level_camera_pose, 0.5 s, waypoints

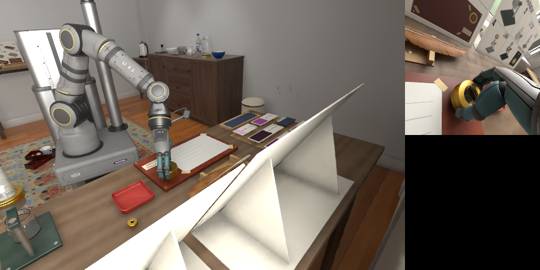R -120 368 523, 1 100 1, 2 1 -100, 52, tips 13 8 104, 17 73 105, 3 72 105. Base. Camera 1144, -2 45 89, 100 5 0
R470592381501600501502501400052t500500500i500500500m500500500 B500500500

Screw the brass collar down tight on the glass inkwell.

R471592381500600500447500415037t501523497i499483498m501490498
